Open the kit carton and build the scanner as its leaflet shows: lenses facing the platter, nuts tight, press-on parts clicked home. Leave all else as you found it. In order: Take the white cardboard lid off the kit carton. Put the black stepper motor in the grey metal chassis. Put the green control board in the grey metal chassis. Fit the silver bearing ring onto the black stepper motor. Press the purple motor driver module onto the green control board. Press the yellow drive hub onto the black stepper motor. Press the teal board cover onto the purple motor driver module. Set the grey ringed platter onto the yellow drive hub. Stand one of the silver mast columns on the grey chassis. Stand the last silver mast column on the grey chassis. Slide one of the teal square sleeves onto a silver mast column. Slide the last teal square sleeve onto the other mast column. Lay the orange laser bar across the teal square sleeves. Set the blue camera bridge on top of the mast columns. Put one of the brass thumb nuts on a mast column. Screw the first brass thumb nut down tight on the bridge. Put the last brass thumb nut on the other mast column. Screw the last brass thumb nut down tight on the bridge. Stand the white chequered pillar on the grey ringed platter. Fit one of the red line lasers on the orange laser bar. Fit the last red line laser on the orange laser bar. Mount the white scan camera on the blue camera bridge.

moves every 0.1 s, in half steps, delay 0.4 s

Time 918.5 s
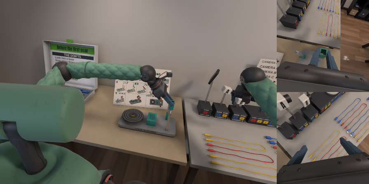C530 R650609409541588524571486431110e638609280 L554614415569571486480500402023e393590449

L497508499
L497508499
L497508499
L498508496
L498508496
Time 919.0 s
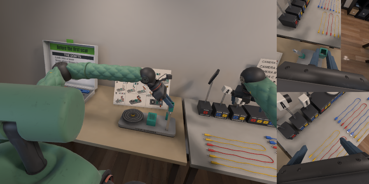C530 R650609409541588524571486431110e638609280 L553618415569571486480500402023e392591449

L496508497
L497508499
L497506499
L497508499
L497508499
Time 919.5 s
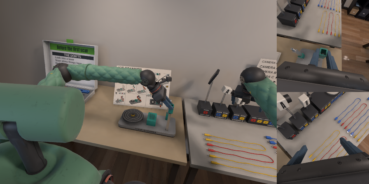C530 R650609409541588524571486431110e638609280 L554620415569571486480500402023e392592450

L497506499
hold
hold
hold
L496516497
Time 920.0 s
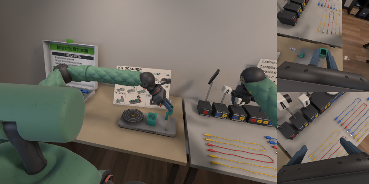C530 R650609409541588524571486431110e638609280 L553624415569571486480500402023e392594450

L496538497e508522503
L497548499
L497546499
L496550497
L498548496
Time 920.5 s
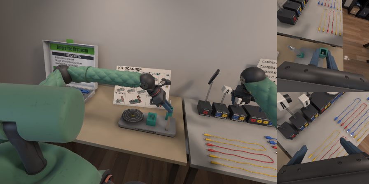C530 R650609409541588524571486431110e638609280 L553628415569571486480500402023e392596450

L498548496
L496550497e510528502
L496550500
L497546499
L496536497
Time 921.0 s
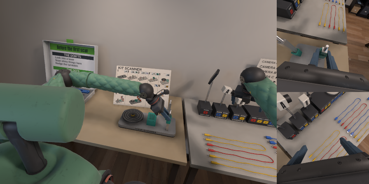C530 R650609409541588524571486431110e638609280 L553641415569571486479500402023e392602451

L496520497
L497510499
L497504499
L497500499
hold
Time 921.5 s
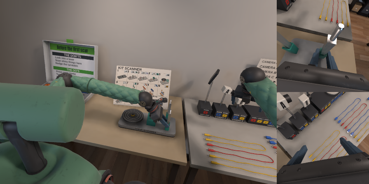C530 R650609409541588524571486431110e638609280 L553653415569571486480500402023e392609452

hold
L499500498501500502527
hold
hold
hold
hold
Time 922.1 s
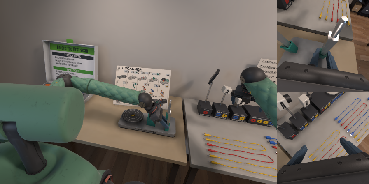C530 R650609409541588524571486431110e638609280 L553654415569571486480500402023e392610452

hold
L489486501
L473472504
L450458512501500502500e461484501
L424450522501500506500e440474499
L407456532502500508500e421474497
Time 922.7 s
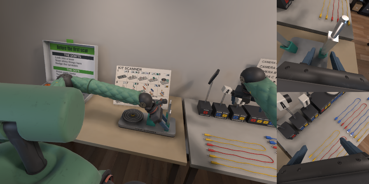C530 R650609409541588524571486431110e638609280 L553654415569571486480500402050e392609452

L402474541502500510500e416486495
L401490548502500510500e415502493
L399498554502500510500e416508491
L399504554501500511500e417508488
L397504554501500513500e418508485
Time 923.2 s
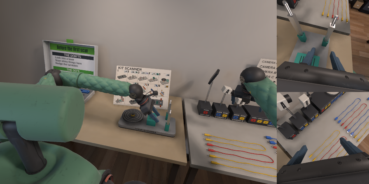C530 R649609409541588524571486431110e638609280 L535645421566574487480500402050e377603451

L400504551503500512500e424506483
L400504551503500512500e429504480
L401502553502500510500e428508478
L399504554501500511500e432508477
L401504553501500511500e438506476
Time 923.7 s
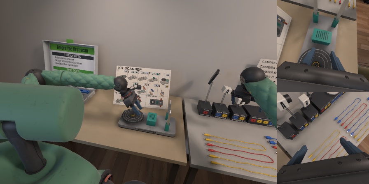C530 R649609409541588524571486431110e638609279 L509645435558580488480500402050e352603448

L399504554503500512500e437508474
L398504552503500512500e441504472
L397504553502500510500e443508472
L401502553502500510500e447504472
L401504553503500512500e452506474
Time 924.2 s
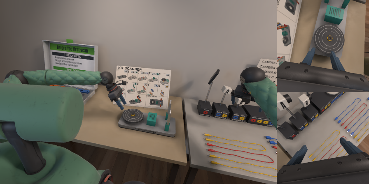C530 R649609409541588524571486431110e638609279 L482647450551586490480500402050e331603440

L401504553503500512500e457506474
L399502554502500510500e456504472
L397504553502500510500e458504471
L400502551502500510500e469502477
L401502553501500513500e470506479
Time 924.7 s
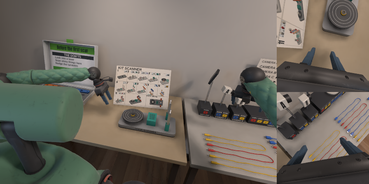C530 R649609409541588524571486431110e638609279 L455648464542590492480501402050e313604431

L401502553503500512500e473506480
L399504554502500510500e475500479
L398504552502500510500
L400502551503500512500
L401502553503500512500e485502487
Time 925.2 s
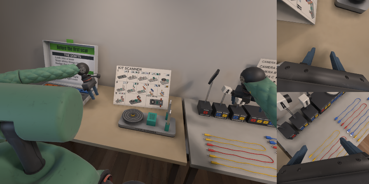C530 R649609409541588524571486431110e638609279 L428650479533594493479500402050e300605422

L399502554502500510500e489500490
L399502554502500510500e489502490
L400504551503500512500e492502493
L398504552503500512500e496500495
L401502553503500512500e496504495
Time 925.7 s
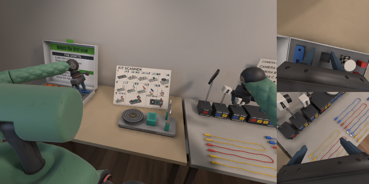C530 R649609409541588524571486431110e638609279 L401651493524597495479500402050e292605415

L401502553503500512500e500502500
L399502554502500510500e500502500
L400502551502498510500e504500505
L400502551503498512500e509500509
L399502554503500512500e512498512
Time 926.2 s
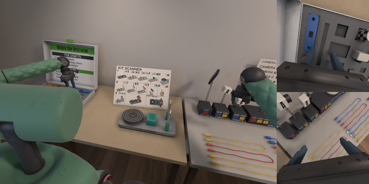C530 R649609409541588524571486431110e638609279 L374652508514599497479500402050e287606410

L406504550504500509500
L418506542504500509500
L439514531503500507500
L461518520503500505500
L480518509502500504500
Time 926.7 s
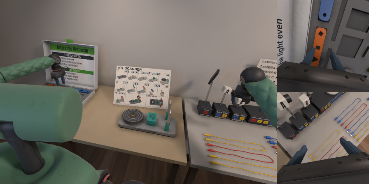C530 R649609409541588524571486431110e638609279 L345654523505600499480500402050e287605410

hold
L499500498501500502500
hold
hold
hold
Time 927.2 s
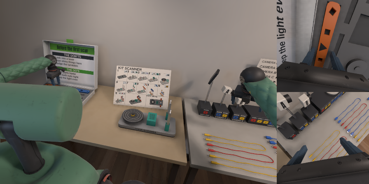C530 R649609409541588524571486431110e638609279 L335658528501600500479500402050e287607410

L500498500
L502498499
hold
hold
hold
L499510498
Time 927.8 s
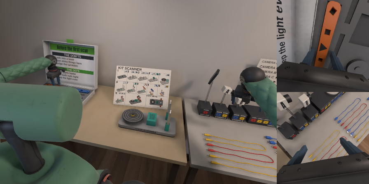C530 R649609409541588524571486431110e638609279 L335658529500600500479500402050e287607411

L499518498
hold
hold
L499500498
L499506498
hold
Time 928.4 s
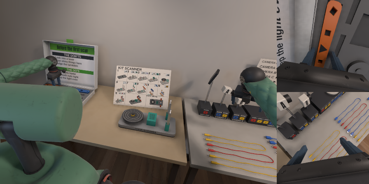C530 R649609409541588524571486431110e638609279 L336661528500600500479500402050e287608411

hold
L499498498
hold
L497498499500500500480
Le512492512
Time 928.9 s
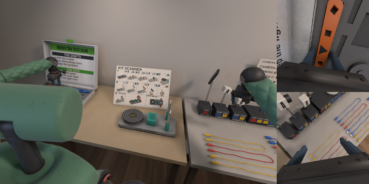C530 R649609409541588524571486431110e638609279 L336662529500600500479500402050e287608411

L499498498
hold
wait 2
L499494498500500500494
L499480498
L503460496
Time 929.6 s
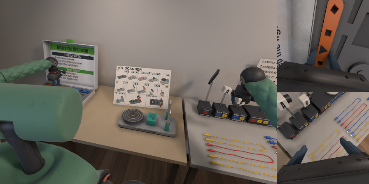C530 R649609409541588524571486431110e638609279 L336662529500600500479500402035e288607411

L525438486500508500500
L550426475500516500500
L574438465500520500500
L591460458499520498500e518486516
L596476455499520498500e518488516
L597482453500520500500e524490522
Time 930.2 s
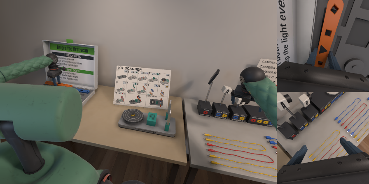C530 R649609409541588524571486431110e638609279 L339653527500600500476500403035e288605411

L599484452500520500500e527492525
L597482453499520498500e531492528
L598482454499520498500e533490529
L600482454499520498500e537490531
L597482453499518498500e539492532
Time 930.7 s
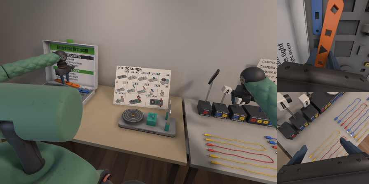C530 R649609409541588524571486431110e638609279 L367644515499600501456500410035e291600413

L597482453499520498500e542490533
L593484454500520500500e545490534
L598484454500520500500e554486539
L597484453500520500500
L595482453499520498500
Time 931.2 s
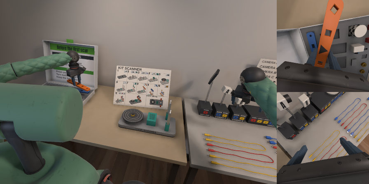C530 R650609409541588524571486431110e638609279 L394640503500600500441500420035e298597419

L597482453499520498500e562490539
L598484454499520498500e567486539
L595482453500518500500e569488539
L595482453500518500500e572484537
L595482453499520498500e577488537
